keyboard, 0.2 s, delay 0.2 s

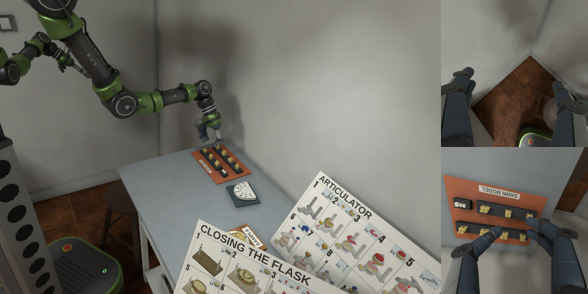R 19 743 1148, 2 100 9, -75 -5 66, 38, tips 0 -28 145, 12 27 146, -12 27 146. L -735 667 1621, 10 80 60, 96 9 -27, 126, tips 0 75 145, 12 -74 147, -12 -74 147. Base. Camera 849, 5 56 83, 100 -9 0

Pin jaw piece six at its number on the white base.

R> a4 f1 w5 k1 q2
